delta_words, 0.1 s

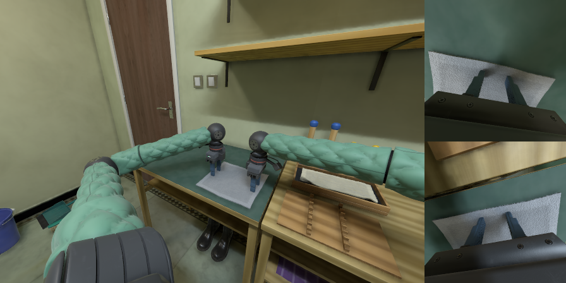R 189 435 566, 0 100 0, -55 0 -83, 46. L 18 433 684, 0 100 0, 56 0 83, 46. Base. Camera 452, 0 37 93, 100 0 0

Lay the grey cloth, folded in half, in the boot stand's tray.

R left 1 down 4 away 2 tipaway 0 L left 1 down 5 B500500500
